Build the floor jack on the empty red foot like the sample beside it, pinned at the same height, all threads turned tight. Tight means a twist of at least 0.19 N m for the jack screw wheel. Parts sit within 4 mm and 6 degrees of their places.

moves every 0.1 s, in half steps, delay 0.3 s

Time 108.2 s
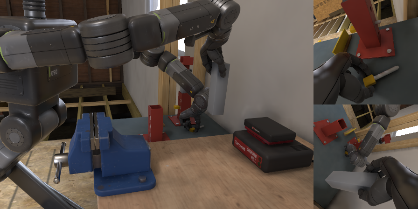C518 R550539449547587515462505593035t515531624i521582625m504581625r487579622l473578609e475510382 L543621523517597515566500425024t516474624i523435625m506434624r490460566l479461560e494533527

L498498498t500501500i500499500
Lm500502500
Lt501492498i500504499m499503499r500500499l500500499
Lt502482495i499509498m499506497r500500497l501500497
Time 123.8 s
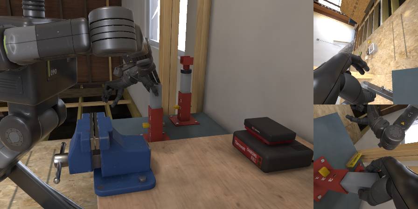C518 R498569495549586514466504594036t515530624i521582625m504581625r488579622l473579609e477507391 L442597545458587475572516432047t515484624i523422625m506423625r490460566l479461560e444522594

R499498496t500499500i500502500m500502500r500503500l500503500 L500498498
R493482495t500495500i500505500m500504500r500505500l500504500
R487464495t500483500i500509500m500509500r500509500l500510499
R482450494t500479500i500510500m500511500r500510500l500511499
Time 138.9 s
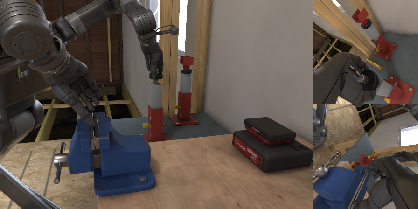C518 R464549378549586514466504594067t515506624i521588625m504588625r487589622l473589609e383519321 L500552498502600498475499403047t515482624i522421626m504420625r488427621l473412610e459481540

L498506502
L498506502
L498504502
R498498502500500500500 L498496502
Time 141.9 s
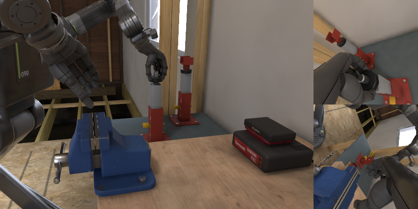C518 R464535378549586514466504594068t515506624i521589625m504588625r487589622l473589609e386516321 L499554497501600498426499433047t515482624i521421626m504421626r488427621l473412610e454483553

hold
hold
hold
R498498502
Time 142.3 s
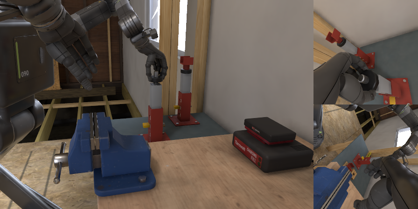C518 R464530378549586514466504594067t515506624i521588625m504588625r487589622l473589609e387515321 L499554497501600498426499433047t515482624i521421626m504421626r488427621l473412610e454483553

R499498504
hold
Lt499472493
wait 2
L498500502t500486498i500509499m501505499
Lt501500500i499500500m500501500l500499500
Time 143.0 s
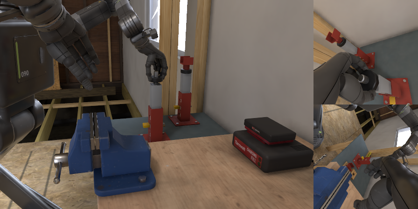C518 R464530378549586514466504594067t515506624i521588625m504588625r487589622l473589609e388515321 L500554497501600498426499433047t514482624i521421626m504421626r488427621l473412610e454483553

Lt501501500i500499500m500499500r500499500
Lt501501500i500498500m500498500r500498500l500498499
Lt501501500i500498500m500498500r500497500l500498499
Lt500502500i500497500m500497500r500496500l500497499
Lt500510500i500492500m500493500r500488500l500492497
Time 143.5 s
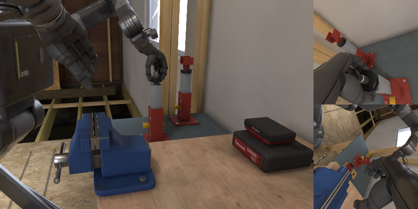C518 R464530378549586514466504594067t515506624i521588625m504588625r487589622l473589609e388515321 L500554498501600498426499433051t515485625i521419626m504419626r488427621l473411609e454483553

L498498502500500498500t500514500i500488500m500488500r500485500l499489495
L499502506507500494500i500491500m500491500r500486500e500488490
L501506514514500489500t500506500i500497500m500496500l500496498
L503502524517500486500l500501500
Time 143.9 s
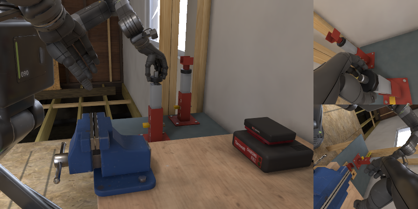C518 R464530378549586514466504594067t515506624i521588625m504588625r487589622l473589609e388515321 L499554498501600497426499433067t515493625i521411626m504411626r488415622l473403606e454483553

R498498502 L506496536516500488500l500503501
L512496544508496492500l500503502
L519498547503494497500t500499500l500501501
L526500543502494500500t499495500m500500499l500501501e495522530
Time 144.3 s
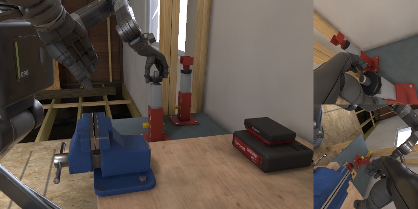C518 R464530378549586514466504594067t515506624i521588625m504588625r487589622l473589609e388515321 L501555502509599508426512434078t515500625i521408626m504407626r487407622l472401605e454481551

L535500535500492500500t501490501l500504502e503530522
R503498503 L543500517500492498500t506488502e511522504
L545500500500492498500t510489501
L536500479500492498500t512492501
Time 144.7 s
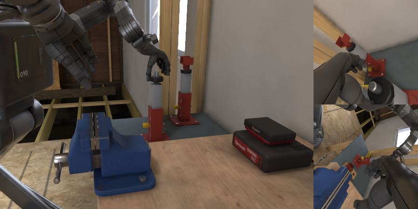C518 R463530378549586514466504594067t515506624i521588625m504588625r487589622l473589609e388515321 L504555510509599510428513431082t507505623i521408626m504407625r487407622l472403606e452485557

L527500463500492498500t515498501
L509500451500492498500t515506501
L491500451500492500500t514512501
L473502461500492500500t507516500
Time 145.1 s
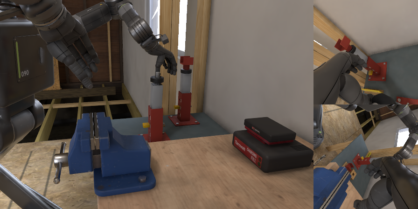C518 R464529379549586514466504594067t515506624i521588625m504588625r487589622l473589609e388515321 L511555509510599510432514428062t510485624i521408626m504407625r487407622l472406607e456486553

L460502476500492500500t499517499
L452502497500492500500t494515499
L456500512500494500500t493510499
L465500528500494500500t491505499
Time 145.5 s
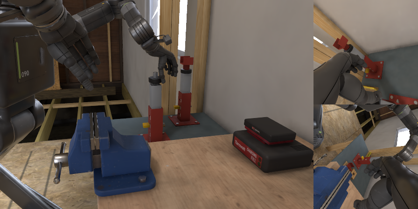C518 R464530378549586514466504594067t515506624i521588625m504588625r487589622l473589609e388515321 L510555502510599510435514425071t527493625i521408626m504407625r487407622l472406607e459485547

L476502538500494502500t490499500
L492502547500494502500t492495501
L508500545500494500500t491492501
L527502539500492500500t494489501
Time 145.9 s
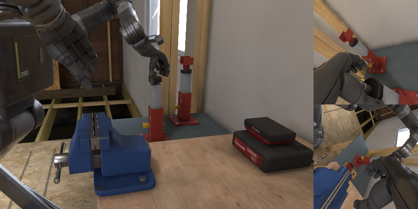C518 R464530378549586514466504594067t515506624i521588625m504588625r487589622l473589609e388515321 L501555505509599511439514422087t522509623i521408626m504407625r487407622l472406607e457485550

L541502526500492500500t500487501
L546500504500492500500t507488501
L542500486500492498500t510491501
L530500469500492498500t513496502
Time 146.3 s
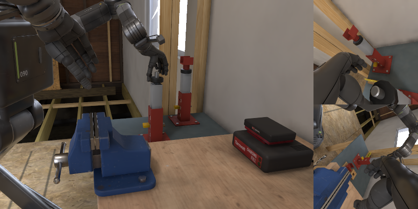C518 R463529379549586514466504594067t515506624i521588625m504588625r487589622l473589609e388515321 L504555512508599511443513419080t505503623i521408626m504407625r487407622l472406607e455487554

L517500455500492498500t514504502
L499500449500492500500t514513501e522490450
L479502453500492500500t512518500e514482452
L462504470502492500500t505522499e505482468
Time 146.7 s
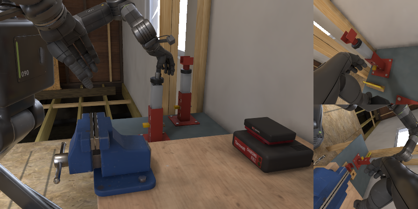C518 R464529379549586514466504594067t515506624i521588625m504588625r487589622l473589609e388515322 L510555510507599511446513417060t507482623i521408626m504407625r487407622l472406607e457487551

L452502488502494500500t497521499e499488488
L453500509500494500500t497515499
L460500523500494500500t496508499
L475502536500492500500t494502500
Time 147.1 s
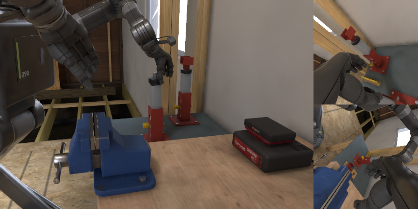C518 R464530378549586514466504594067t515506624i521588625m504588625r487589622l473589609e388515321 L505556502507599512451514414078t526501624i521408626m504407625r487407622l472406607e460484542

L489500541500494502500t493497500
L506500544500494502500t492493501
L522502542500492500500t492488501
L538502530500492498500t497487502
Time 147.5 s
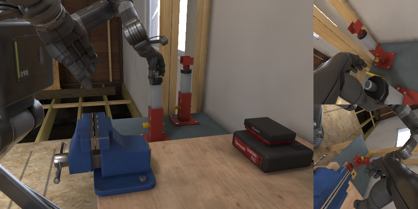C518 R464530378549586514466504594067t515506624i521588625m504588625r487589622l473589609e388515321 L499556507506599512455513412091t521513622i521408626m504407625r487407622l472406607e458484547

L546500512500492498500t505487502
L545500492500492498500t511490502
L537500473500490498500t513494502
L523500458500490498500t515501501
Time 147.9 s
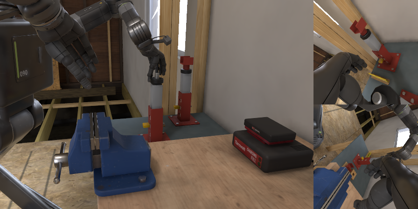C518 R463529379549586514466504594067t515506624i521588625m504588625r487589622l473589609e388515321 L503556513505599512458513410077t503500623i521408626m504407625r487407622l472406607e457485550

L505502450502492500500t515511501
L485502452502492500500t512517500
L467504464500494500500t504521499
L455504482500494500500t498521499
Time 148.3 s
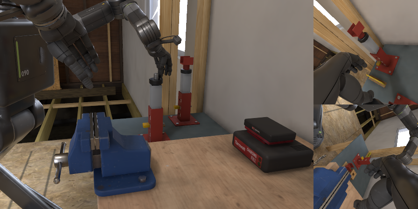C518 R464530379549586514466504594067t515506624i521588625m504588625r487589622l473589609e388515321 L509556508505599512463513408060t519482624i521408626m504407625r487407622l472406607e461486543

L451502501500494502500t496515499
L459500520500494500500t491508499e489490513
L468500532500494500500t494502500e485492524
L485500540500494500500t493497501
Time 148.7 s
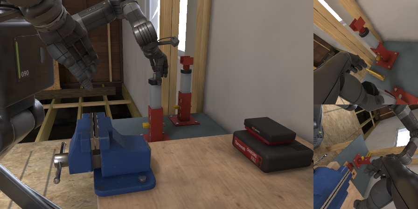C518 R464530378549586514466504594067t515506624i521588625m504588625r487589622l473589609e387515321 L502556503505599513468514406083t526506623i521408626m504407625r487407622l472406607e462485540

L500500545500492502500t491491501
L518502543t491487501
L533502538502492500500t496485501
L542500533t505487501
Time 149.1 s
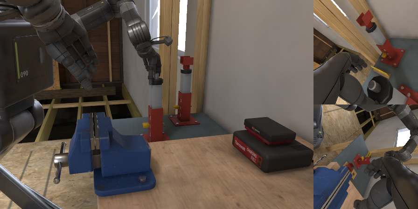C518 R464530378549586514466504594067t515506624i521588625m504588625r487589622l473589609e388515321 L497556509504599512471513405090t515512622i521408626m504407625r487407622l472406607e459485546

L551498527t511492502
L563500508496498499500t511496501
L572502484492498500500t510500501
L552502451490500502500t503503501
